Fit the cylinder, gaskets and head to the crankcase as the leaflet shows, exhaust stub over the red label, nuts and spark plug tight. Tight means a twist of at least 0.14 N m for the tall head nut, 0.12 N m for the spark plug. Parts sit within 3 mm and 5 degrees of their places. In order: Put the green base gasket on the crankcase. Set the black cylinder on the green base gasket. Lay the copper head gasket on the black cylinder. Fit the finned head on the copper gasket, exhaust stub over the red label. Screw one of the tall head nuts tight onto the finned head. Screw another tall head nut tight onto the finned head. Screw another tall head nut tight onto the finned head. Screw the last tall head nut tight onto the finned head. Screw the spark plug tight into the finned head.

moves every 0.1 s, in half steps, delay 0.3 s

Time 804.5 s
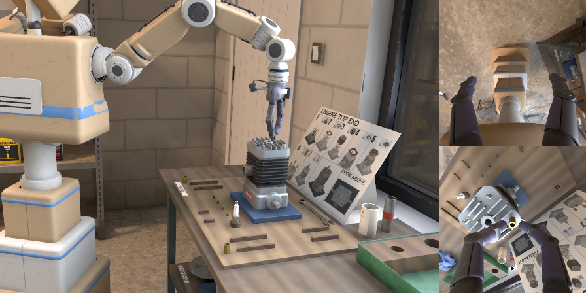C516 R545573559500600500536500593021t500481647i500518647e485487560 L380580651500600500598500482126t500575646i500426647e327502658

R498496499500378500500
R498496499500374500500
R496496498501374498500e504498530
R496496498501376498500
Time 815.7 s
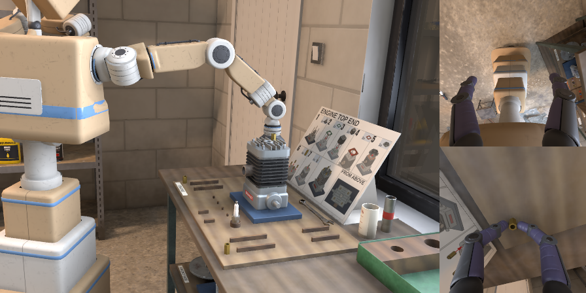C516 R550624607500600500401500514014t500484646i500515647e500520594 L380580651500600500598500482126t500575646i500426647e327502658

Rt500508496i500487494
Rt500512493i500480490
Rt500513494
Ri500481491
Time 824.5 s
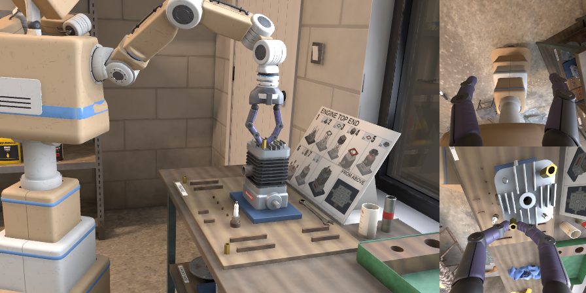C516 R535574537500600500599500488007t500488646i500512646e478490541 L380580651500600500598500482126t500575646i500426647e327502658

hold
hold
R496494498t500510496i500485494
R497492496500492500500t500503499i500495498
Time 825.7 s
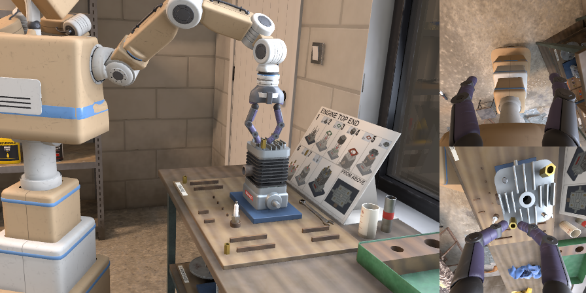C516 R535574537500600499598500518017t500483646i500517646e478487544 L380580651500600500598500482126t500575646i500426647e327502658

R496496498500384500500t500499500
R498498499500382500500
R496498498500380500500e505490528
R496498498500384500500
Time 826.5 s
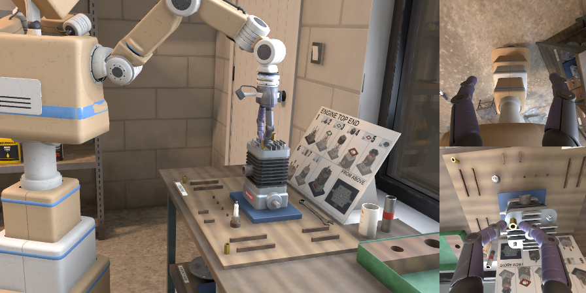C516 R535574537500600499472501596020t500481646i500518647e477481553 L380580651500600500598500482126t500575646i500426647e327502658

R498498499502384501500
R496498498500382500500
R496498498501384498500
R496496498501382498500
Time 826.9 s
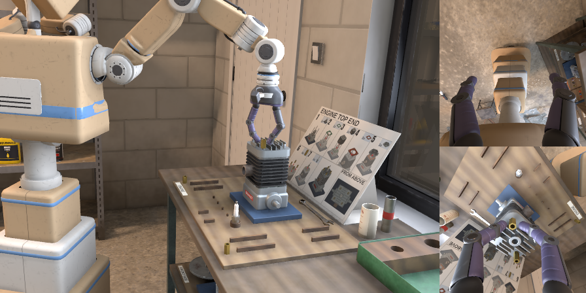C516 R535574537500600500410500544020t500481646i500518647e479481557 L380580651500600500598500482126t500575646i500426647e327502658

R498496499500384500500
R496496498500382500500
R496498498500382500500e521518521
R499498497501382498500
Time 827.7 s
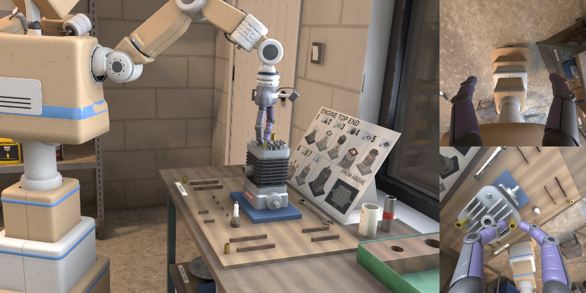C516 R535574537500600499466500406020t500481646i500518647e484484566 L380580651500600500598500482126t500575646i500426647e327502658

R498498499502384501500
R496498498500392500500
R496498498500428500500
R496496498500470500500
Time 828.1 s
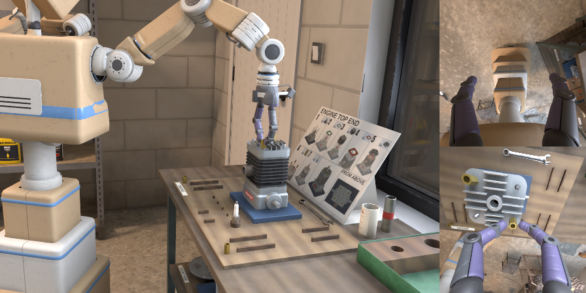C516 R535573537500600500556500417020t500481646i500518647e488488569 L380580651500600500598500482126t500575646i500426647e327502658

hold
hold
R498500499t500506500i500495500
hold
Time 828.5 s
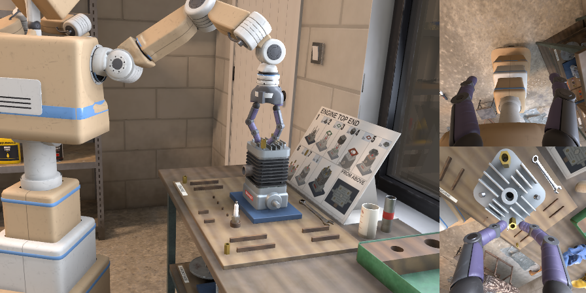C516 R535574537500600499585500448020t500481646i500518647e489489570 L380580651500600500598500482126t500575646i500426647e327502658

Rt500506500i500495500
R496498498501508498500t500501500i500495500
R496498498501548498500i500495500
R496498498500592500500t500505498i500496498
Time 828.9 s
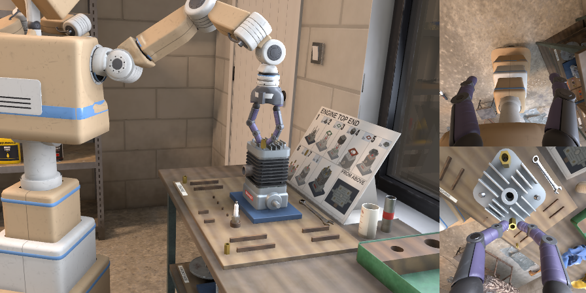C516 R535574537500600500585500448012t500486647i500515647e489490570 L380580651500600500598500482126t500575646i500426647e327502658

R496498498502614501500t500511496i500489495
R496498498500618500500t500515493i500483491
R496496498500622500500t500515493i500481491
R496496498500622500500t500514494
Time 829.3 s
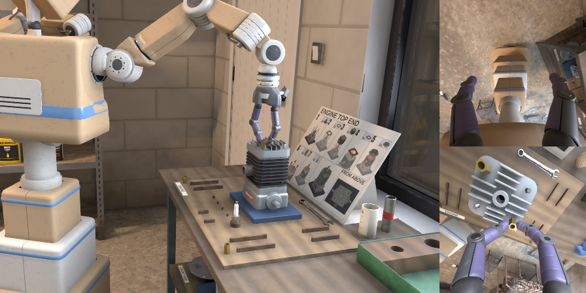C516 R535574537500600500556500417010t500486647i500513647e488488569 L380580651500600500598500482126t500575646i500426647e327502658

R496496498500622500500
R496496498500622500500
R496496498500620500500
R496496498500620500500
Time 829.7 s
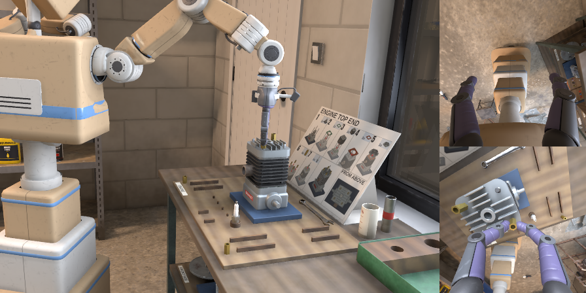C516 R535574537500600500463500407008t500488646i500512646e484484565 L380580651500600500598500482126t500575646i500426647e327502658

R496496498498622499500
R496496498498622499500
R496496498500622500500
R496496498500622500500
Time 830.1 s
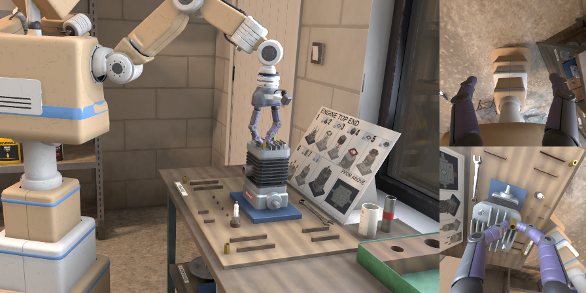C516 R535574537500600500410500457008t500488646i500512646e481482562 L380580651500600500598500482126t500575646i500426647e327502658

R496496498500620500500
R496496498500620500500
R496496498500620500500
R496496498500622500500e502508483
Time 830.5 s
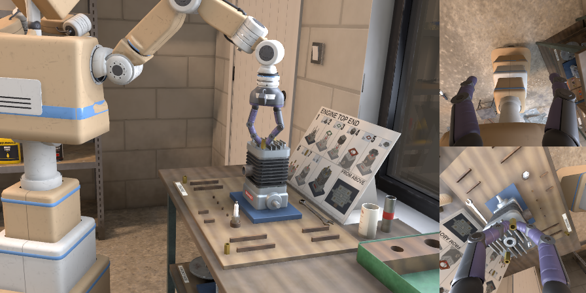C516 R535574537500600500409500541008t500488646i500512646e479481557 L380580651500600500598500482126t500575646i500426647e327502658

R496496498500620500500
R498496499500620500500
R498496499501620498500
R498496499501622498500
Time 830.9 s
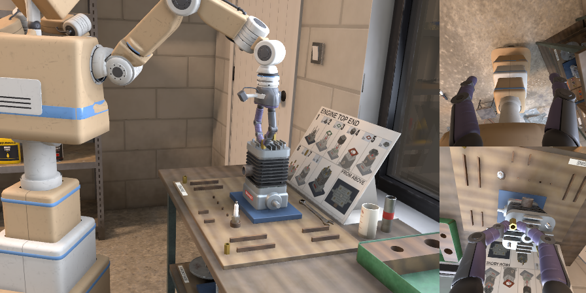C516 R535574537500600500482500598008t500488646i500512646e477482552 L380580651500600500598500482126t500575646i500426647e327501658

R498496499500622500500
R498496499502620501500
R498496499502620501500
R496496498500622500500e506518485
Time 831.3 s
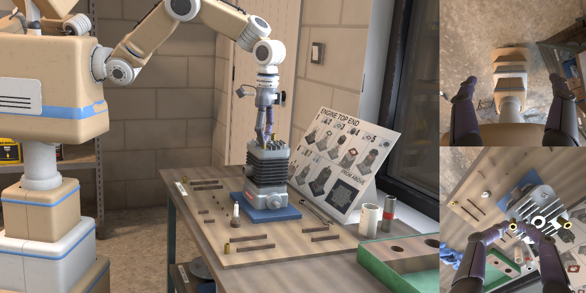C516 R535574537501600500554500584008t500488646i500512646e477484547 L380580651500600500598500482126t500575646i500426647e327502658

R498496499500622500500
R498496499500622500500
R498496499500620500500
R496496498500614500500
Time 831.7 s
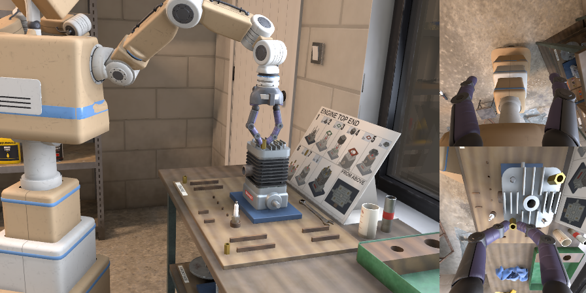C516 R535574537500600500600500504008t500488646i500512646e478488542 L380580651500600500598500482126t500575646i500426647e327501658

R496496498500572500500
R496496498500528500500
hold
hold
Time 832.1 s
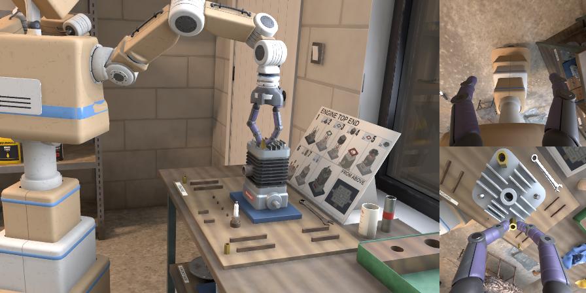C516 R535574537500600500577500436008t500488646i500512646e479493539 L380580651500600500598500482126t500575646i500426647e327502658

hold
hold
R497494496
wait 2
R496492495t500511496i500486494
R496490495499494497500t500504498i500495498
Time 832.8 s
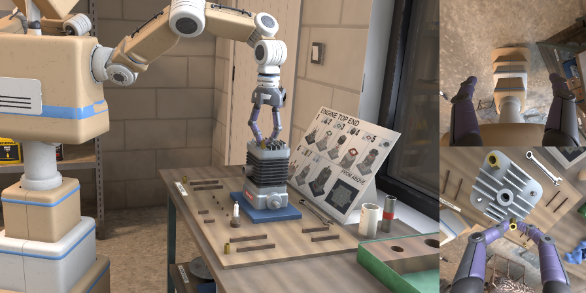C516 R535574537500600500576500434008t500488646i500512646e479493539 L380580651500600500598500482126t500575646i500426647e327502658

R497490496499454497500t500499500i500501500
R497492496500410500500t500497500i500503500e499480522
R496494498500386500500t500496499i500506500e501476528
R496496498500380500500t500495499
R496498500500378500500t500497499i500503500
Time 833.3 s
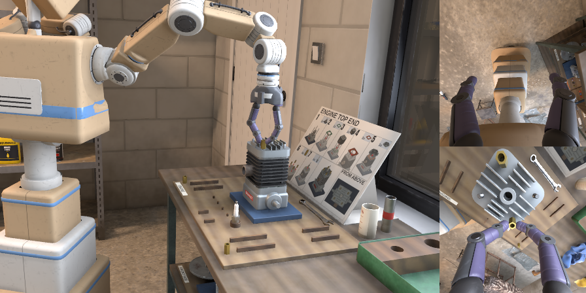C516 R535573536501600500592499460012t500485647i500513646e478490540 L380580651500600500598500482126t500575646i500426647e327501658

R496498498500382500500t500499500
R496498498500382500500
R498496499500382500500
R498496499500380500500
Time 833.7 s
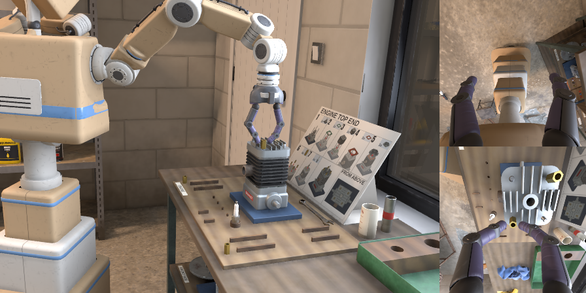C516 R534574536500600500594500533020t500481646i500518646e477487544 L380580651500600500598500482126t500575646i500426647e327502658

R496498498500380500500
R496498498500380500500
R496496498501380498500
R496496498501382498500e505492528
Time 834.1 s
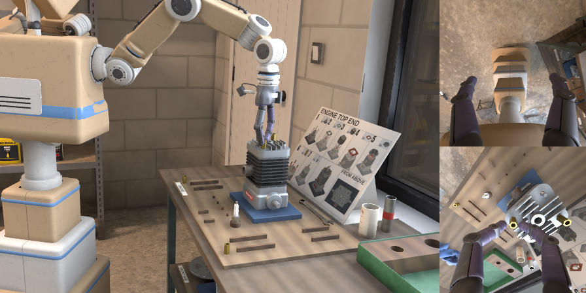C516 R535573536500600500528500596020t500481646i500518646e477483549 L380580651500600500598500482126t500575646i500426647e327502658

R496496498500382500500
R496496498500380500500
R498498499500380500500
R498498499501380498500
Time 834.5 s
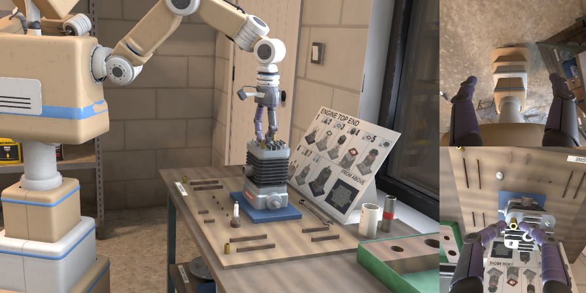C516 R534573536500600500455500590020t500481646i500518646e477481553 L380580651500600500598500482126t500575646i500426647e327502658

R498498499501384498500
R496496498500380500500
R496496498500380500500
R496496498500382500500
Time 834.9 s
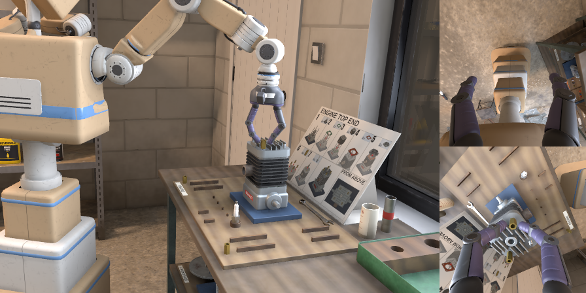C516 R535573536500600500403500526020t500481646i500518646e479481558 L380580651500600500598500482126t500575646i500426647e327502658

R496498498501380498500
R496498498500382500500
R498498499500382500500
R499496497500382500500
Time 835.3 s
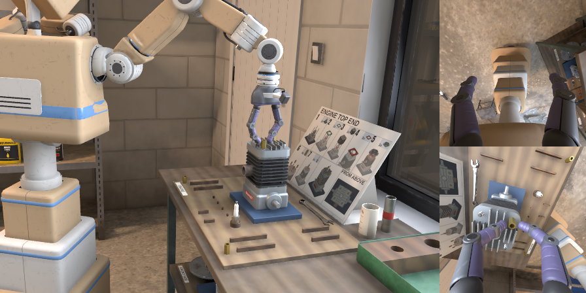C516 R534573536500600500424500435020t500481646i500518646e482482563 L380580651500600500598500482126t500575646i500426647e327502658

R496498498500382500500
R496496498500382500500
R496496498500380500500
R496496498502380501500
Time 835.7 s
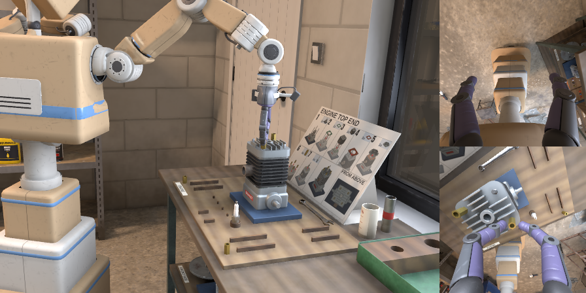C516 R535573536500600499487499401020t500481646i500518646e484484566 L380580651500600500598500482126t500575646i500426647e327502658

R498498499502390501500
R498498499500428500500
R496498498501470498500
hold
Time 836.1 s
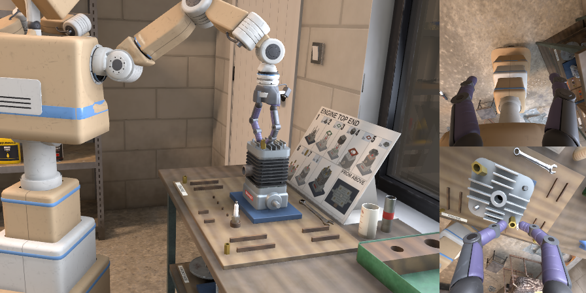C516 R535573536500600500572500431020t500481646i500518646e488488569 L380580651500600500598500482126t500575646i500426647e327502658

hold
R498498499t500505500i500496500
R498500499
Rt500505500i500496500
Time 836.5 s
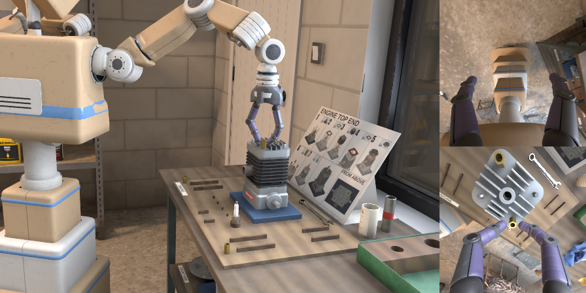C516 R534573536501600500581499441020t500481646i500518646e488488570 L380580651500600500598500482126t500575646i500426647e327502658

R496498498500508500500t500505500i500496500
R496498498500548500500t500500499i500496500
R497498496500592500500t500501500i500499500
R498498499500616500500t500506498i500493497
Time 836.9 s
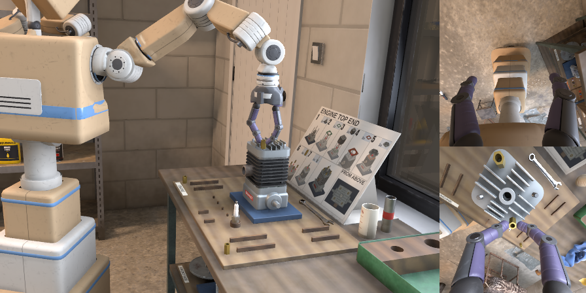C516 R535574537501600500580499440012t500486646i500514646e489489570 L380580651500600500598500482126t500575646i500426647e327502658

R498498499500620500500t500512496i500486494
R498496499500622500500t500515493i500482491
R497496496501618498500
R497496496501622498500t500514494i500482492
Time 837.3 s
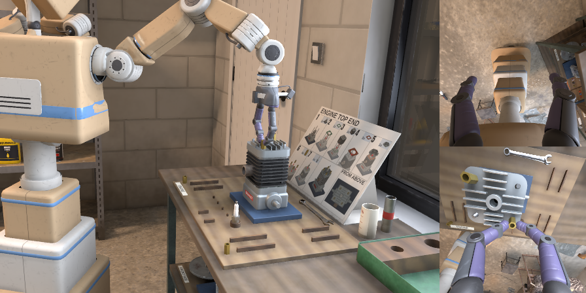C516 R534574537500600500529500404010t500486646i500513646e486486568 L380580651500600500598500482126t500575646i500426647e327502658

R497496496500620500500
R497496496500620500500
R497496496498620499500
R497496496498620499500
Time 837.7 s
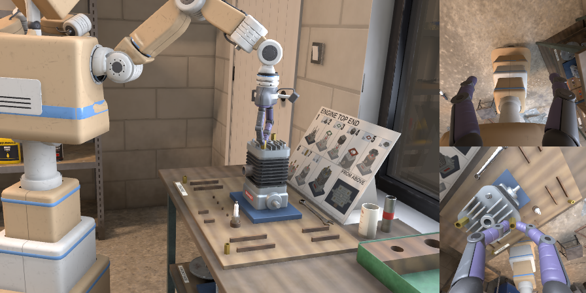C516 R534574537500600501447501415008t500487646i500512646e483483564 L380580651500600500598500482126t500575646i500426647e327502658

R497496496500620500500
R497496496500620500500e497502485
R497496496500620500500
R497496496500618500500
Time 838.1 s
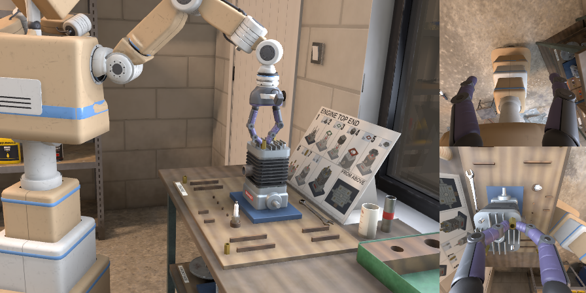C516 R535574537501600500400501495008t500487646i500512646e479481559 L380580651500600500598500482126t500575646i500426647e327502658

R496496495500620500500
R496496495500620500500
R496496495500620500500
R496496495500622500500
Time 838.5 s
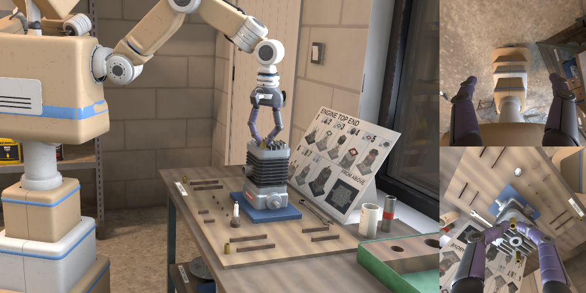C516 R535574537501600500423500564008t500488646i500512646e478481556 L380580651500600500598500482126t500575646i500426647e327502658

R495496497500620500500
R496496498500618500500
R496496498500618500500
R496496498500618500500e508516486
